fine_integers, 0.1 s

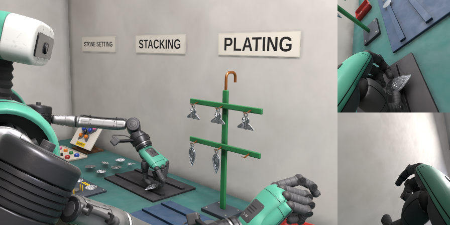R 549 -459 205, 93 -21 -30, 29 -9 95, 39, tips 15 9 115, 15 84 116, 7 43 74, -10 41 66, -21 39 59. L 564 235 22, 6 1 -100, -33 94 -1, 13, tips 17 -27 107, 18 -66 108, 6 -44 70, -10 -40 61, -21 -40 56. Base. Camera 28 -947 497, 44 88 -17, 90 -45 0
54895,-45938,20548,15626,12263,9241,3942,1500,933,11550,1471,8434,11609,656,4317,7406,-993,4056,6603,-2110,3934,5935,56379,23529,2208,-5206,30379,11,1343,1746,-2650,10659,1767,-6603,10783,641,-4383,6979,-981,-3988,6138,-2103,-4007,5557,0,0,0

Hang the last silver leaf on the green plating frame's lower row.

54871,-45946,20551,15625,12262,9244,3907,1491,999,11514,1481,8389,11608,658,4318,7417,-1003,4036,6546,-2079,3937,5935,55395,22283,4460,-5176,30258,42,0,1726,-2858,10522,1843,-6154,10608,640,-4380,6737,-986,-3980,6015,-2065,-4035,5389,-6,-1,-2
